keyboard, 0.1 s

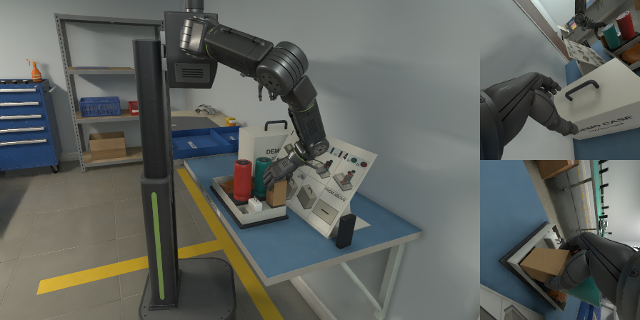R 139 433 900, -8 86 51, -91 14 -38, 46, tips 13 7 104, 18 66 105, 3 66 105, -11 65 102, -24 63 92. L 139 236 1486, 12 98 -16, -60 20 77, 72, tips 13 3 104, 18 -81 105, 3 -81 105, -10 -82 102, -23 -82 89. Base. Camera 1357, 1 36 93, 100 -3 0

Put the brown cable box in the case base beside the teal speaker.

R> x15 thumb 1 1 0
